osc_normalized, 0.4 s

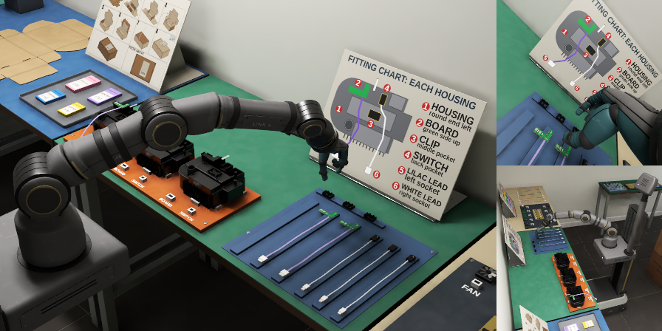R 660 -234 132, -1 3 -100, 100 -6 -1, 21, tips 12 16 104, 13 63 105, 6 36 63. Base. Camera -460 -1128 1079, 58 61 -55, 72 -69 -1

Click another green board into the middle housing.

[0.029, -0.025, -0.018, -0.018, 0.004, -0.051, 0.46, 0.000, 0.000, 0.000, 0.000, 0.000, 0.000, 0.000, 0.000, 0.000, 0.000, 0.000, 0.000]
